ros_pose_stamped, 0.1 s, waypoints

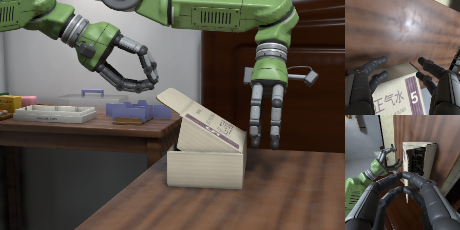R 342 143 191, 79 26 -55, -56 -4 -83, 0, tips 18 -6 147, 18 6 147, -18 8 147, -18 -5 147. L 558 170 84, -1 -42 -91, 7 -90 42, 64, tips 18 40 147, 18 -40 146, -18 -41 146, -18 40 147. Base. Camera 661 -846 286, -26 95 -16, 96 27 0
right_pose: {position: {x: 0.3418, y: 0.1432, z: 0.1907}, orientation: {x: -0.677, y: 0.563, z: -0.253, w: 0.401}}
right_gripper: {position: 0.0000}
right_thumb: {thumb_x: 0.0182, thumb_y: -0.0057, thumb_z: 0.1470}
right_index: {index_x: 0.0184, index_y: 0.0064, index_z: 0.1472}
right_middle: {middle_x: -0.0184, middle_y: 0.0079, middle_z: 0.1465}
right_ring: {ring_x: -0.0184, ring_y: -0.0046, ring_z: 0.1467}
left_pose: {position: {x: 0.5575, y: 0.1696, z: 0.0841}, orientation: {x: 0.976, y: 0.033, z: -0.014, w: 0.216}}
left_gripper: {position: 0.0639}
left_thumb: {thumb_x: 0.0183, thumb_y: 0.0399, thumb_z: 0.1467}
left_index: {index_x: 0.0184, index_y: -0.0400, index_z: 0.1462}
left_middle: {middle_x: -0.0184, middle_y: -0.0405, middle_z: 0.1465}
left_ring: {ring_x: -0.0184, ring_y: 0.0395, ring_z: 0.1466}
base: {forward: 0.0000, left: 0.0000, turn_left: 0.000}

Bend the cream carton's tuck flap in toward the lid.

right_pose: {position: {x: 0.3411, y: 0.1431, z: 0.1906}, orientation: {x: -0.675, y: 0.565, z: -0.252, w: 0.402}}
right_gripper: {position: 0.0002}
right_thumb: {thumb_x: 0.0182, thumb_y: -0.0016, thumb_z: 0.1453}
right_index: {index_x: 0.0184, index_y: 0.0004, index_z: 0.1445}
right_middle: {middle_x: -0.0184, middle_y: 0.0030, middle_z: 0.1448}
right_ring: {ring_x: -0.0184, ring_y: 0.0006, ring_z: 0.1444}
left_pose: {position: {x: 0.5579, y: 0.1664, z: 0.0513}, orientation: {x: 0.975, y: 0.036, z: -0.003, w: 0.218}}
left_gripper: {position: 0.0637}
left_thumb: {thumb_x: 0.0183, thumb_y: 0.0401, thumb_z: 0.1468}
left_index: {index_x: 0.0184, index_y: -0.0401, index_z: 0.1461}
left_middle: {middle_x: -0.0184, middle_y: -0.0409, middle_z: 0.1466}
left_ring: {ring_x: -0.0184, ring_y: 0.0399, ring_z: 0.1466}
base: {forward: 0.0001, left: -0.0002, turn_left: 0.000}
